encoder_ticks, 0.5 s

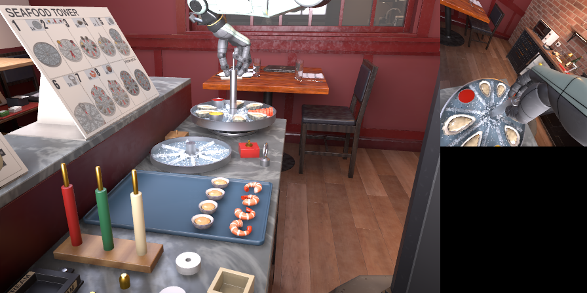R joints 60 53 40 -33 -112 117, 305 -607 210, 0 0 -100, -100 6 0, 22, tips 19 36 148, 31 76 150, 8 77 150, -13 52 67. Torso joints 782. Base. Camera 959 430 404, -47 -81 -36, -86 50 0
2725,2649,2498,1675,778,3376,22,19,36,148,31,76,150,8,77,150,-13,52,67,782,0,0,2048

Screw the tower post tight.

2721,2619,2559,1657,779,3315,32,20,30,148,31,81,150,8,82,150,-13,48,79,782,0,0,2048
